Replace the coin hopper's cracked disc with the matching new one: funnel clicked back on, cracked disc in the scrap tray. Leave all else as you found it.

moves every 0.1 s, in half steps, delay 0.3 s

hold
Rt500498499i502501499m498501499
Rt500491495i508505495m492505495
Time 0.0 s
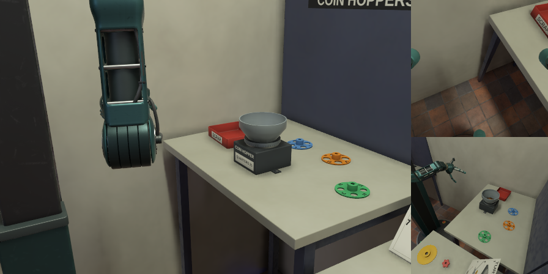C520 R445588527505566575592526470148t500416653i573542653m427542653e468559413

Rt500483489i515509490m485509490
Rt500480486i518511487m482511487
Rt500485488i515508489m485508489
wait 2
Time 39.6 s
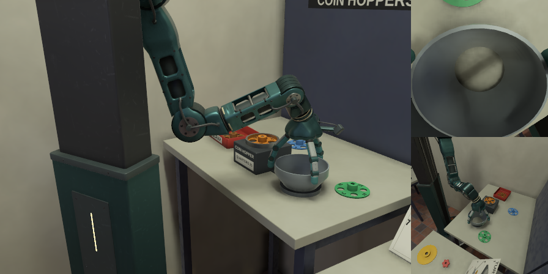C520 R567617508500600500424500435148t500411649i574543651m425543650e490578498

Rt500506502m506496501
hold
Ri499499500m499501500
Rt500509503i482490505m517490505
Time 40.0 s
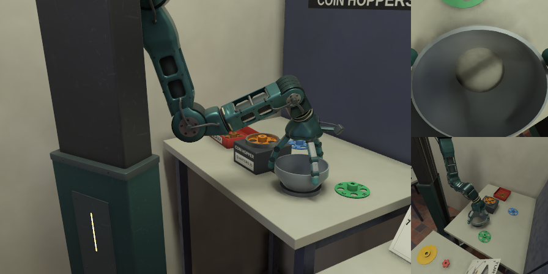C520 R567617508500600500424500435148t500416652i573542652m428542652e490578498

Rt500524505i464479505m537479505
Rt500537504i449471501m552470499
Rt500536504m551471500
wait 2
R500488500
R500470500
R500442502501498496500
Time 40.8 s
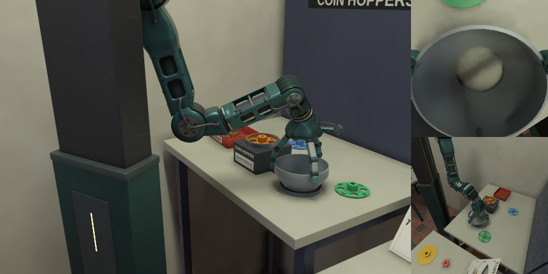C520 R567617508500600500424500435143t500420653i569540653m431540653e490578498

R497420505501496494500
R491406514502494492500
R483404527502492490500
R473420547503488486500
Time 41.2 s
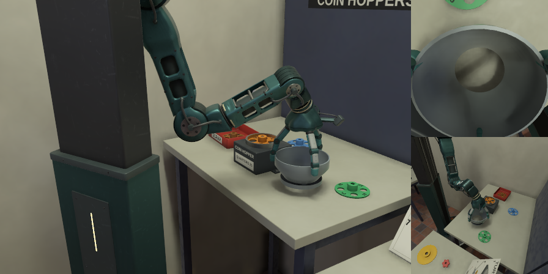C520 R567606508503600501425502434143t500420653i569540653m431540653e492577498

R462440567506486483500
R452466581506484485500
R449482589503482486500
R450490591501480494500
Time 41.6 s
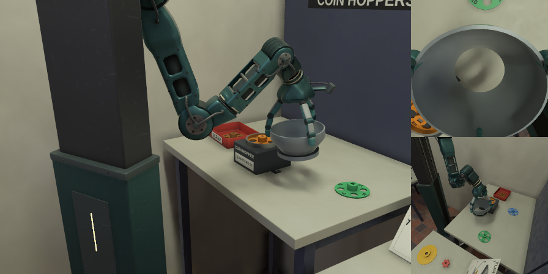C520 R563591515511599503430509429143t500420653i569540653m431540653e494577499

R450490591500478502500
R452492592498478510500m550470500
R455498586495480513500m550470500
R466516566495484513500m550470500
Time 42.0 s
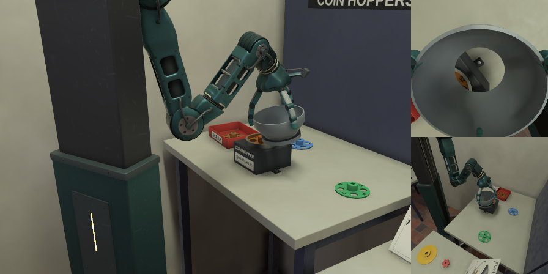C520 R551586537517598506443515419143t500420653i569540653m431540653e487578504

R478530542498490508500m550470500
R489532520501496504500m550470500
R497524505m550470500
R500512498m550469500
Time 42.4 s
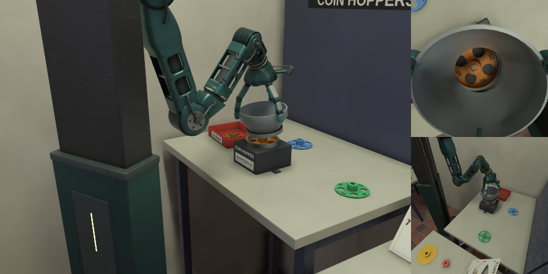C520 R544588550509600504451508413143t500420653i569540653m431540653e489577508

R500504498m550469500
R500500500m550469500
Rm549469500
Ri451472501m549469500
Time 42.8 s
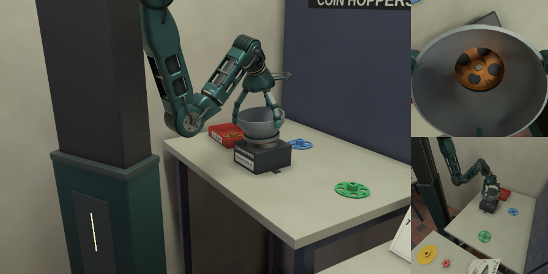C520 R543592551508600505452508413143t500420653i569540653m431540653e486578507

R500504500m549469500
R500508500m549469500
R500510500m549469500
R503508503m549469500
